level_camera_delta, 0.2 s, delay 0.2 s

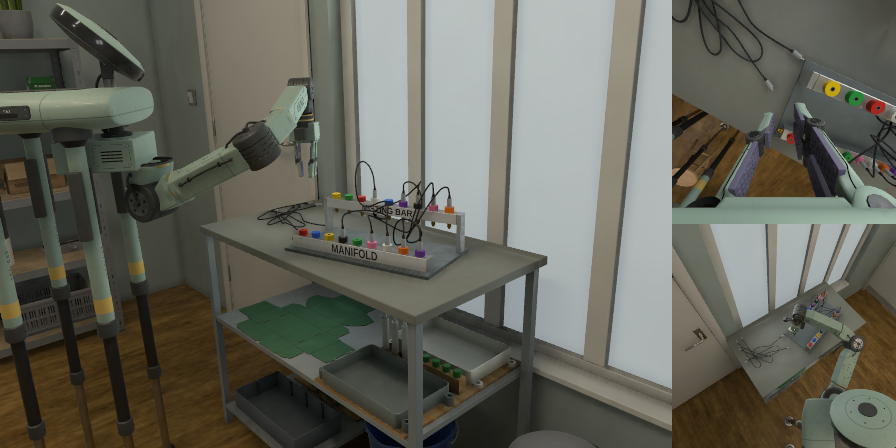R -104 303 1671, 1 100 -1, 96 -1 -27, 24. Base. Camera 1313, -1 27 96, 100 4 0

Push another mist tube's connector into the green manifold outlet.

R464588537500438502500 B500500500
